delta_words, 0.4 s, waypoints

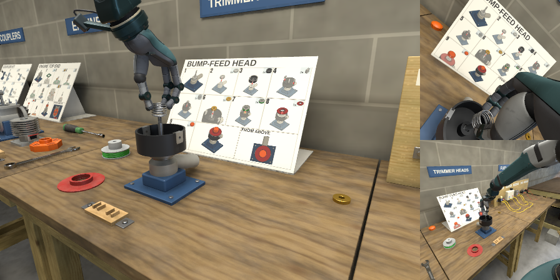R -106 79 540, -2 100 -3, 69 4 73, 24, tips 15 26 124, 21 64 125, 4 65 126. Base. Camera 263, -1 29 96, 100 2 0

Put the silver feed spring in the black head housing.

R down 39 tipaway 0 close 15t501511498i500493498m500496499
